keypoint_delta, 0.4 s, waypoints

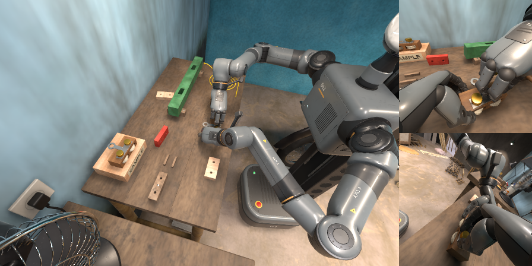R 128 619 579, 1 100 0, -11 1 -99, 16, tips 17 30 124, 25 61 124, 6 65 125, -13 40 66. L 102 646 508, 23 82 52, 97 -14 -22, 43, tips 17 -17 124, 26 -76 125, 6 -77 125, -14 -43 56. Base. Camera 674, 5 78 62, 100 -6 0

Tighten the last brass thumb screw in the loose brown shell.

R499500500503500482497500516t501515496i500496499m500493498r500500496 L500500500486502504514499497t503473494i500513497m499514496r500500500 B500500500
